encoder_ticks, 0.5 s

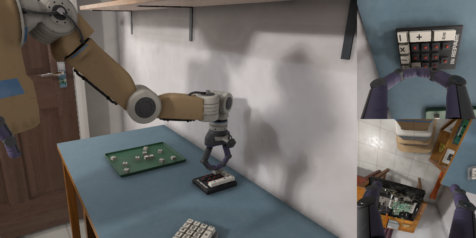R joints 118 -13 -89 90 -84 26 105, 283 26 336, 0 0 -100, 0 100 0, 126, tips 0 -74 146, 0 74 147. L joints 17 34 62 53 32 -90 -24, 168 718 35, 0 0 -100, -26 -96 0, 0, tips 0 8 130, 0 -6 131. Torso joints 601. Base. Camera 740 -11 514, -68 66 -31, 70 72 0
3386,1895,1032,3072,1094,2349,3243,126,0,-74,146,0,74,147,2242,2435,2752,2648,2414,1021,1771,0,0,8,130,0,-6,131,601,0,0,2048

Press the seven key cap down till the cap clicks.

3387,1892,1031,3066,1094,2350,3240,126,0,-74,146,0,74,147,2256,2440,2770,2598,2394,1066,1776,0,0,5,128,0,-1,128,601,0,0,2048
